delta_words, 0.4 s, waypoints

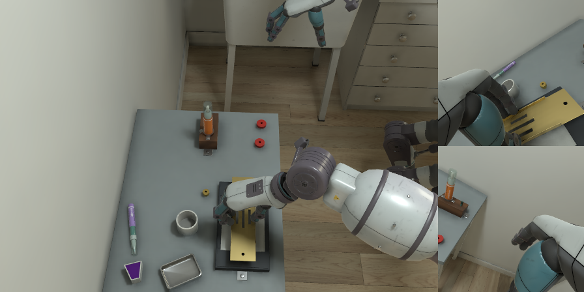R 218 877 1009, 0 100 0, -98 0 20, 119, tips 21 -14 152, 30 130 154, 6 130 155. L 58 979 506, -3 100 1, 100 3 1, 36, tips 19 -31 153, 33 -85 155, 9 -90 155. Base. Camera 1054, 0 81 59, 100 0 0

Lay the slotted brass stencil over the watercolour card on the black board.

R right 0 L down 6 near 1 cw 1 tipright 1 close 15t505474492i498512497m499513496
